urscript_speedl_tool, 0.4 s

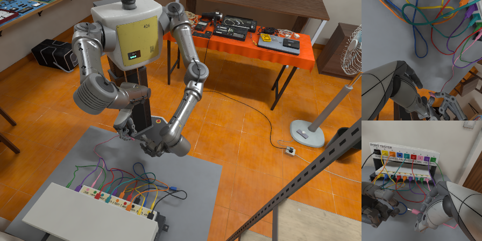R -212 818 578, 31 90 -32, -61 -7 -79, 0, tips 18 41 122, 19 60 123, 7 48 67, -11 47 60. L -157 808 553, -82 2 56, 5 -99 11, 11, tips 17 -32 122, 18 -70 124, 7 -47 80, -11 -43 72. Base. Camera 923, 3 76 65, 100 -4 0

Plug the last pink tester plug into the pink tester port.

speedl(in_tool([0.000, 0.000, 0.000, 0.00, 0.00, 0.00]), a=5) # right
rq_move(254) # right
set_thumb([0.000, -0.001, -0.002]) # right
set_index([0.000, 0.000, 0.000]) # right
set_middle([0.000, 0.000, 0.000]) # right
set_ring([0.000, 0.000, 0.000]) # right
speedl(in_tool([0.002, -0.009, 0.011, -0.03, 0.04, -0.02]), a=5) # left
rq_move(229) # left
set_thumb([0.000, 0.000, 0.000]) # left
set_index([0.000, 0.000, 0.000]) # left
set_middle([0.000, 0.000, 0.000]) # left
set_ring([0.000, 0.000, 0.000]) # left
set_base([0.000, 0.000, 0.000])
